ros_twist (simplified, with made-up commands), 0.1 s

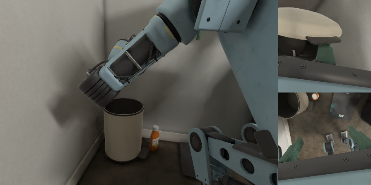R 491 88 755, 0 0 -100, 0 -100 0, 110. L 610 357 559, 69 11 -72, 56 -71 43, 0. Camera -207 456 729, 92 -19 -34, -19 -98 5

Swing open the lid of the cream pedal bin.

right_twist: {linear: {x: 0.000, y: 0.000, z: 0.000}, angular: {x: 0.00, y: 0.00, z: 0.00}}
right_gripper: {position: 0.110}
left_twist: {linear: {x: 0.114, y: 0.168, z: 0.085}, angular: {x: 0.10, y: -0.08, z: -0.01}}
left_gripper: {position: 0.000}
